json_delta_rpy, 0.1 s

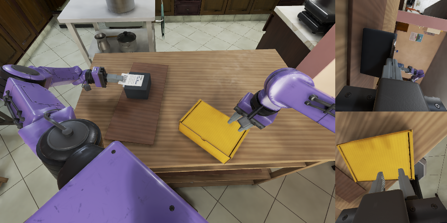R 456 27 992, 0 17 -98, -2 -98 -17, 32. L 385 582 909, 66 -74 -14, 9 -10 99, 0. Base. Head 40 56. Camera 104 45 1453, 43 36 -83, 64 -77 0

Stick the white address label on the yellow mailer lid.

{"left": {"position": {"x": 0.3, "y": -5.0, "z": 18.3}}}
